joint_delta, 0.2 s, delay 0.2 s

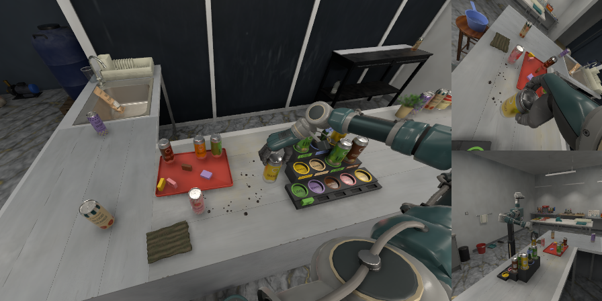R joints 54 94 -70 99 125 -56 -70, 411 -401 221, 0 0 -100, 49 87 0, 51, tips 16 13 124, 24 79 125, 6 78 125, -10 43 56, -22 42 51. Torso joints 896. Base. Head -28 46. Camera 123 -45 718, 61 -32 -72, -47 -88 0

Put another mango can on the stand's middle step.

R496469513280562348307485t501523496i499488498m500488497r500499500l500500500 B500500500 E499500
